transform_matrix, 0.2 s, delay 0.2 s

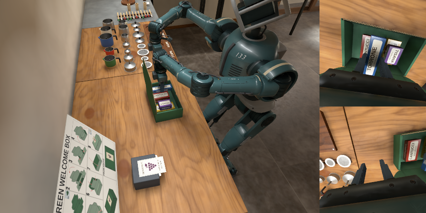R 398 -350 944, 1 -1 -100, -2 100 -1, 40. L 432 -144 893, 0 0 -100, 9 100 0, 35. Base. Camera 692 709 1685, -19 -66 -73, -95 30 -2
right matrix: -1.000 -0.016 0.005 0.398 -0.016 1.000 -0.015 -0.350 -0.005 -0.015 -1.000 0.944; gripper: 0.040
left matrix: -0.996 0.086 -0.003 0.432 0.086 0.996 0.003 -0.144 0.003 0.003 -1.000 0.893; gripper: 0.035
base: 0.000 0.000 0.000

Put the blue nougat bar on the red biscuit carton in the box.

right matrix: -1.000 -0.016 0.006 0.398 -0.016 1.000 -0.014 -0.350 -0.005 -0.014 -1.000 0.944
left matrix: -0.997 0.078 0.003 0.436 0.078 0.997 -0.003 -0.163 -0.003 -0.003 -1.000 0.837; gripper: 0.032
